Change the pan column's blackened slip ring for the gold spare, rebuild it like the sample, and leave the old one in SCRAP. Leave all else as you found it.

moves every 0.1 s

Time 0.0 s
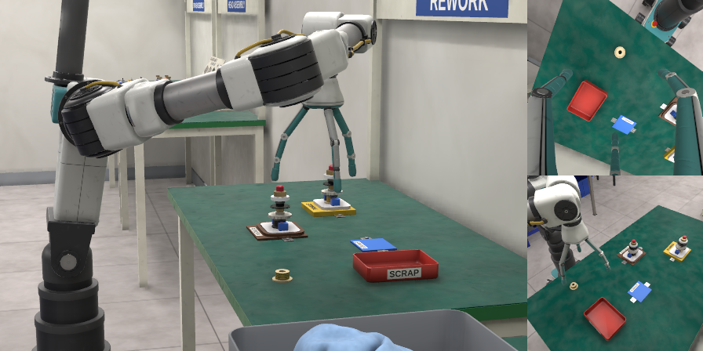C511 R529584682500600500474500597175t500404700i583548700m417548700e508523596

R499499501
R497499507500499500500t500506500i495497500m505497500
R494499517500498500500t500512500i490494500m510494500
R490498534500496500500t500512500i490494500m510494500
R486498551500494500500t500511500i491495500m509495500
R483498565500493500500t500511500i490495500m510495500
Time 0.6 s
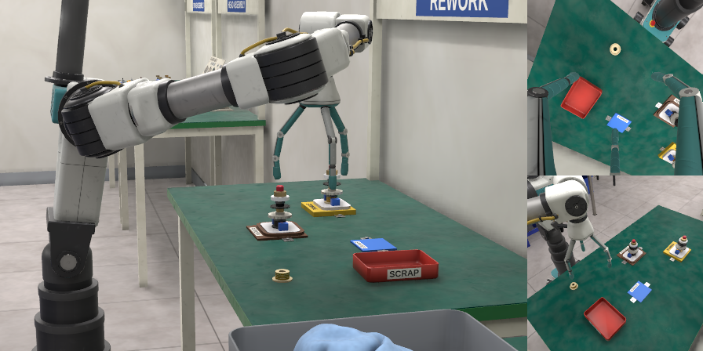C511 R527584689500600500471500596151t500418700i571541700m429541700e511522603

R481498573500492500500t500511500i490495500m509495500
R479498577500491500500t500511500i491495500m509495500
R479498578500491499500t500511500i491494500m509494500
R478499579500491499500t500511500i491494500m509494500e507492573
R479499579500491499500t500511500i490494500m510494500
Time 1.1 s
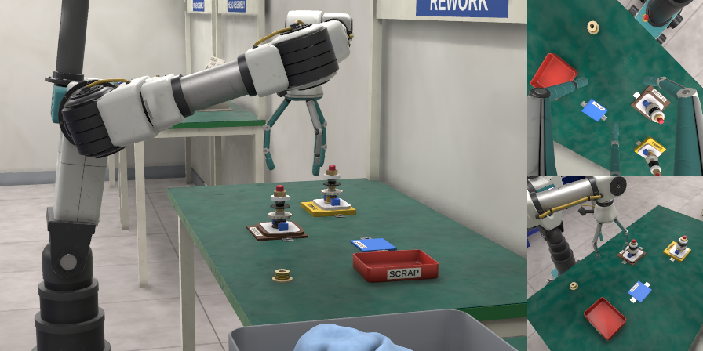C511 R520583718500600499461501592115t500437700i556532700m444532700e516519630

R478498579501491500500t500511500i490495500m510495500
R479498579501491500500t500511500i490494500m510495500
R479498577501491500500t500511500i490494500m510494500
R480499574501491500500t500512500i490494500m510494500
R482499564501492499500t500512500i490494500m510494500
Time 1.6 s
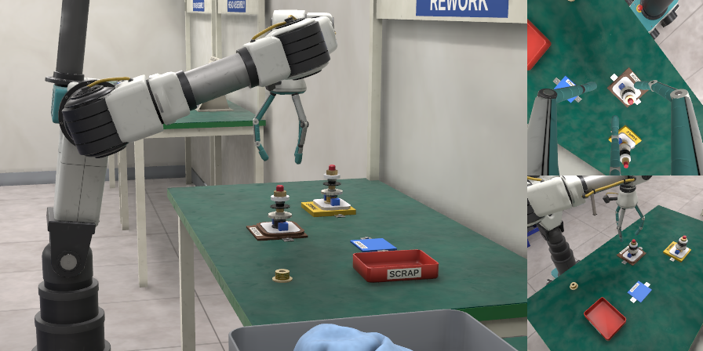C511 R512583747499600499450500587079t500455700i540523700m459523700e514518659

R486499551501494499500t500512500i490494500m510494500
R490499533501496499500t500512500i489494500m511494500
R494498518t500512500i489494500m511494500
Rt500506500i495497500m505497500
Rt500504500i495497500m505497500
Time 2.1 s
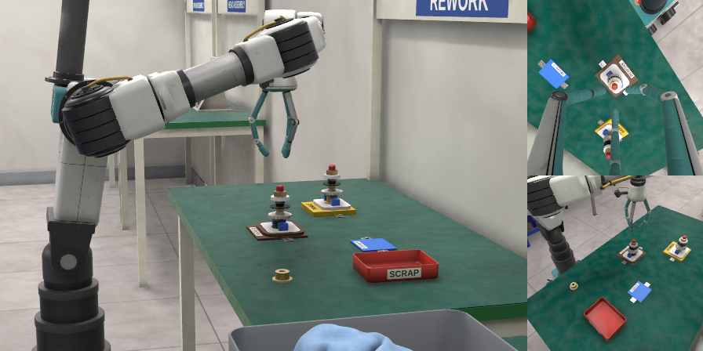C511 R508583761500600500445500583043t500474700i525514700m475515700e510518672

R499499501t500504499i495497499m505497499
Rt500511497i487492496m513492496
Rt500502499i497498499m503498499
Rt500496501i503502501m497501501
hold
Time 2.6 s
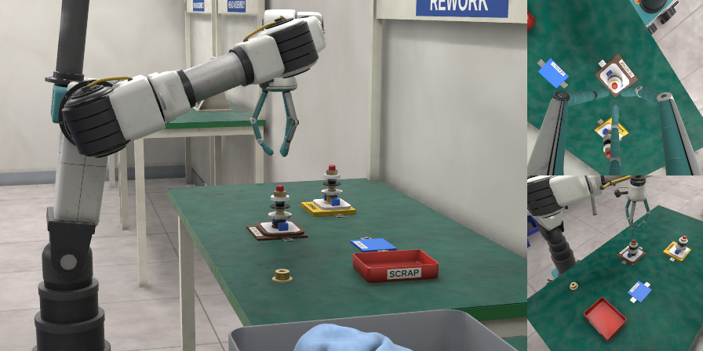C511 R508583761500600500445500583026t500480698i517509698m483510698e510518672

R498499501m497502501
hold
hold
R498502501500483500500
R498505501500465500500
R499509501499446500500
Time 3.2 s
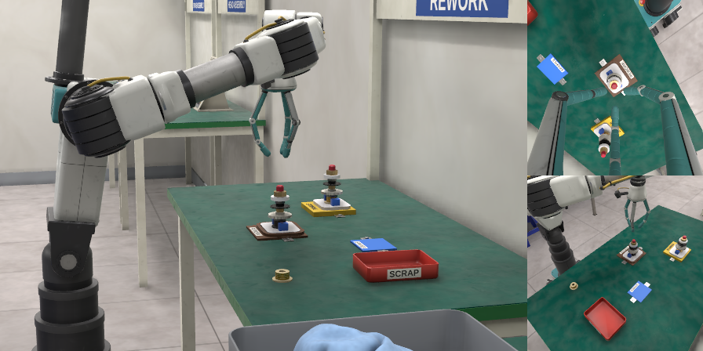C511 R508583761500600500439500580037t500475700i522513699m478512699e510519672

R499510501499436500500
R499512501500430500500
R499512501500427500500
R500512501500426500500
R500512501500425500500
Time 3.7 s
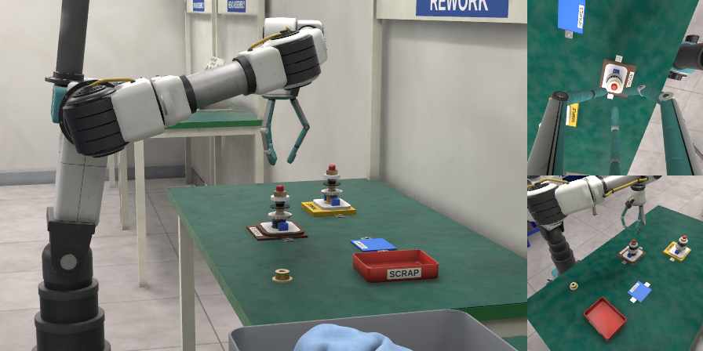C511 R508588761500600500400500497037t500475700i522513699m478512699e512524672

R499512501500425500500
R499514501500426500500
R499519501500431500500
R500526501500439500500
R499532501500457500500
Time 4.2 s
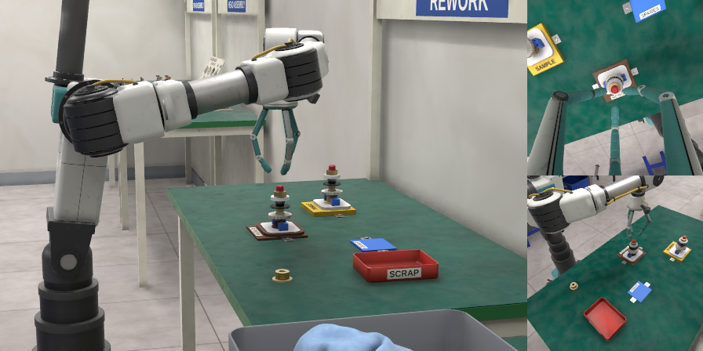C511 R509594761500600500443500418037t500475700i522513699m478512699e513530673

R499533500500475500500
R499530500
R499524500
R499516500
hold
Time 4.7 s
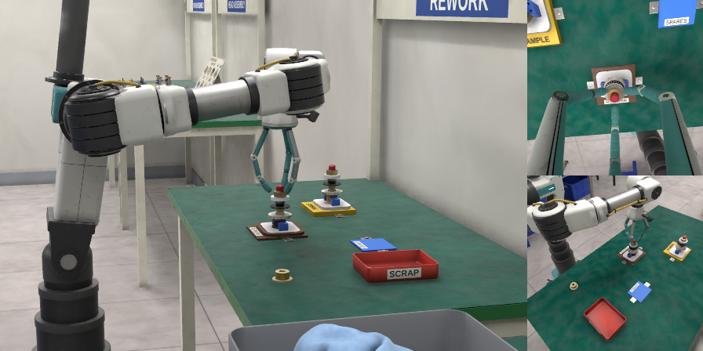C511 R509606761500600500462499407037t500475700i522513699m478512699e514537672

hold
hold
hold
R499500501t500503500i498499500m502499500
R499500502t500505500i496498500m504498500
Rt500505500
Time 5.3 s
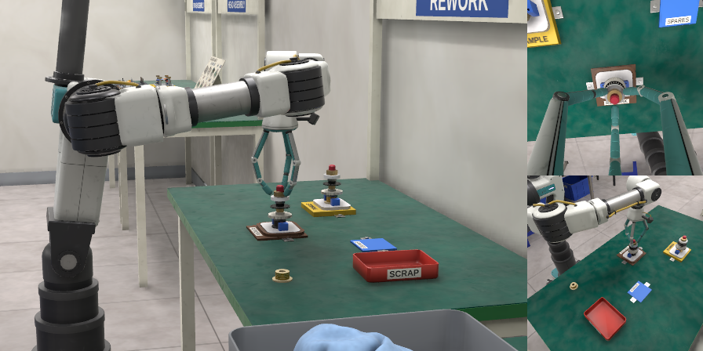C511 R509606761500600500462500407033t500478700i520512699m480512699e515537672

Rt500505500i496498500m504498500
Rt500505500i496497500m504498500
Rt500500499i496497500m504497500
Rt500505498i495497498m505497498
Rt500512496i486492495m513492495
R499502501t500519494i478487491m521488491
R499504501500499499500t500520493i477486490m523487490
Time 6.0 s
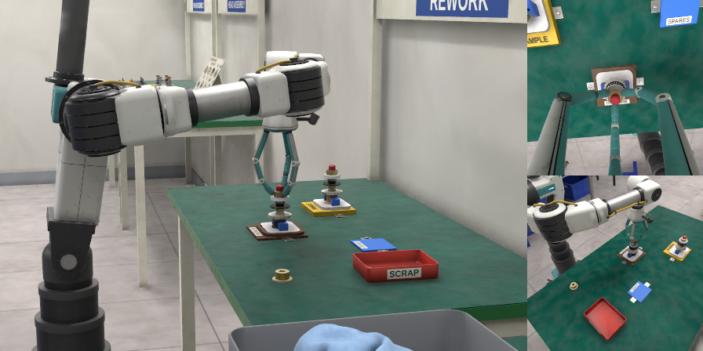C511 R509607761500600500462500407024t500482699i516510699m484509699e514537673

R499504500500493499500t500518494
R499503500500487500500
R499503500500482500500
R499503500500481500500i480485491m523489491
R498502500500484500500
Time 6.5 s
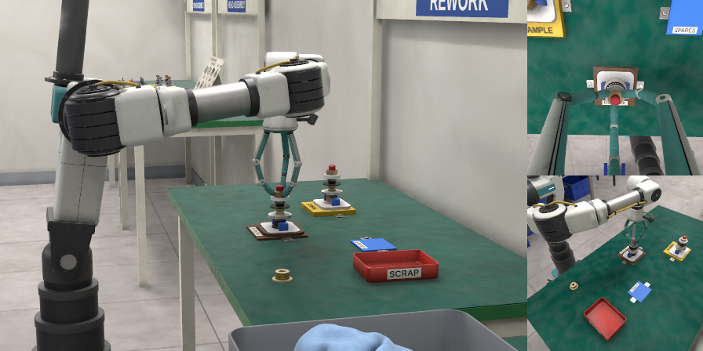C511 R509607761500600500476500403023t500482699i514512699m483507699e515538673

R499502500500488500500i481482491m525491491
R499502500500491500500i481481491m525493491
R499502501500493500500i482480491m525494491
R499502501500493500500
R499502501500494500500i483478491m526496492
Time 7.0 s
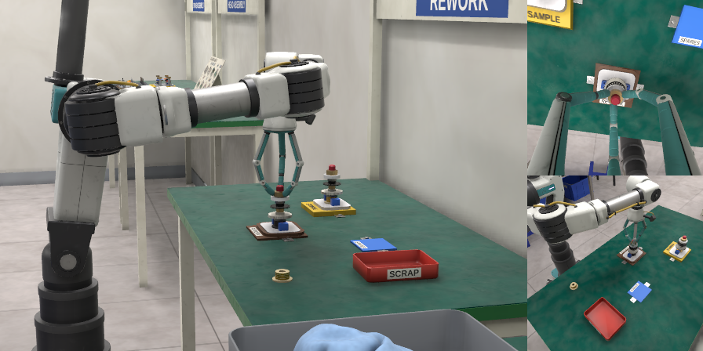C511 R509607761500600500488500401023t500483699i514513699m483506698e515538672

R499502500500494500500
R499502500500494499500i483476491m526497492
R500502500500493499500
R500502500499493500500i480480491m527498492
R500501500499493500500
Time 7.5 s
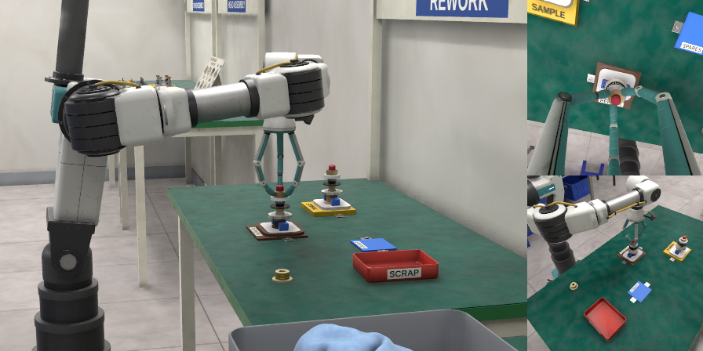C511 R509607762500600501496501400023t500483698i517509699m483506698e515538672

R500502500499494500500i479482490m527499492
R499501500500494500500m525494491
R499501500500494500500
hold
hold
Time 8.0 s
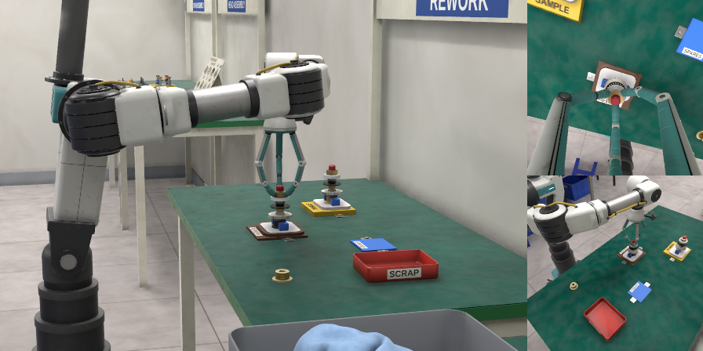C511 R509607761500600500503500400023t500483698i516509699m485510699e515538673

hold
Rm525492491
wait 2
R499501500500497499500
R499501500500495499500
R499501500500493499500
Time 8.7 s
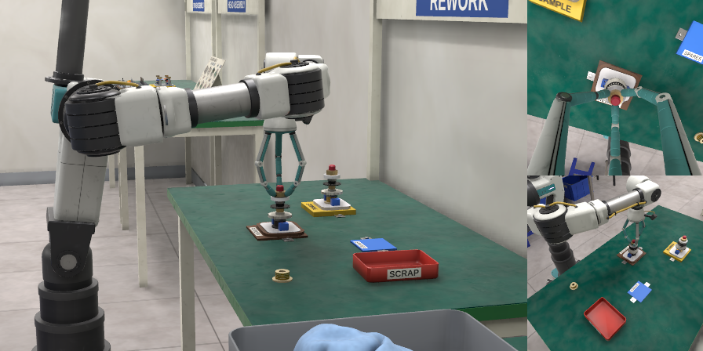C511 R509607761500600500505500400023t500483698i516510699m484509699e515538672

R499501500500492500500
R499501500500492500500
R499501500500492500500
R499501500500493500500
R499501500499493500500
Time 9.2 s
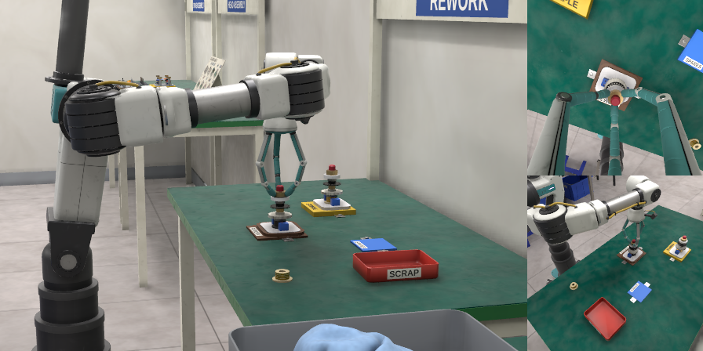C511 R509607761500600501513500401023t500483698i515511699m484508699e515539672

Rt500517495m527495491
hold
R499501500500497500500
Ri482479491m527496491
hold
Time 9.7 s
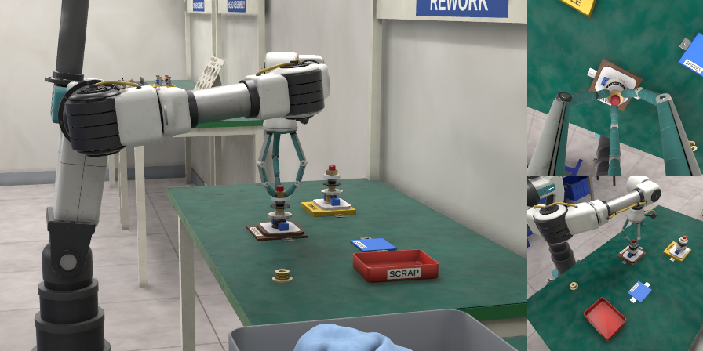C511 R509607761500600500518500402023t500483699i515511699m484508699e515539672

hold
R499501500500497500500i482478491m528497491
R499501500500495500500
R499501500500494500500
R499501501500493500500i483477490
R499501501500493499500
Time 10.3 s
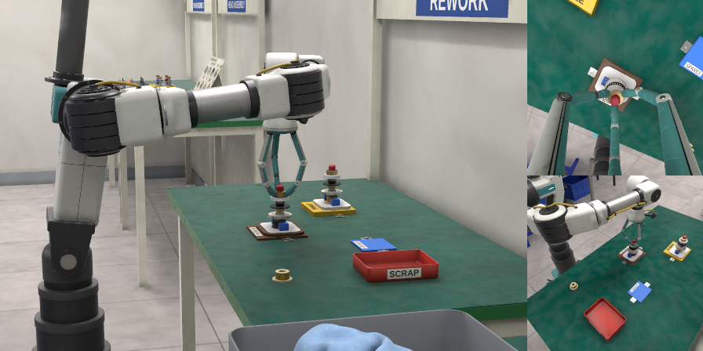C511 R509607761500600500522500402023t500483699i515511699m484508699e515539672

R499501501500492499500
R499501500500492499500
R499501500499492500500
hold
hold
